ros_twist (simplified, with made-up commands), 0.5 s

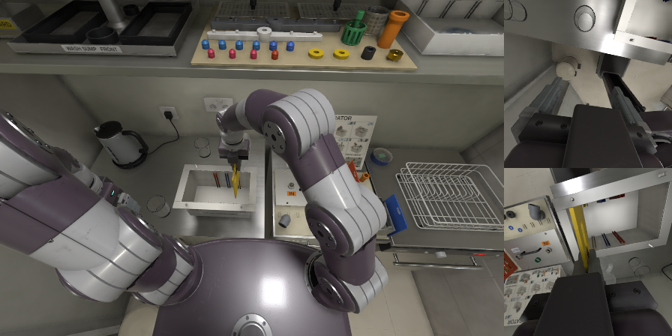R 415 72 307, -1 -1 -100, 5 100 -1, 8. L 219 401 357, 1 0 -100, 0 -100 0, 94. Base. Camera 12 5 901, 55 1 -83, 3 -100 0

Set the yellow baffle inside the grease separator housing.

right_twist: {linear: {x: -0.002, y: 0.013, z: -0.039}, angular: {x: 0.00, y: 0.00, z: 0.06}}
right_gripper: {position: 0.000}
left_twist: {linear: {x: 0.001, y: -0.001, z: 0.000}, angular: {x: 0.00, y: 0.00, z: 0.00}}
left_gripper: {position: 0.094}
cmd_vel: {linear: {x: 0.000, y: 0.000}, angular: {z: 0.000}}
